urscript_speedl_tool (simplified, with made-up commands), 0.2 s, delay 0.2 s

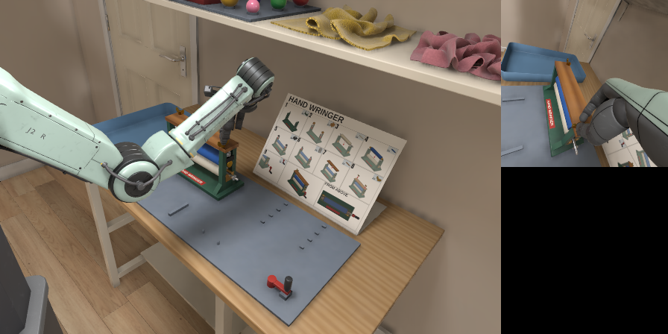R -46 496 879, -18 98 -2, -11 0 99, 0, tips 20 44 147, 22 68 149, 8 53 89, -13 48 79. Base. Camera 713, 3 56 83, 100 -6 0

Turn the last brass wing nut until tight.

speedl(in_tool([-0.001, 0.000, 0.002, 0.00, 0.00, 0.00]), a=5)
rq_move(243)
set_thumb([-0.001, -0.005, -0.003])
set_index([0.000, 0.000, 0.000])
set_middle([0.000, 0.000, 0.000])
set_ring([0.000, 0.000, 0.000])
set_base([0.000, 0.000, 0.00])
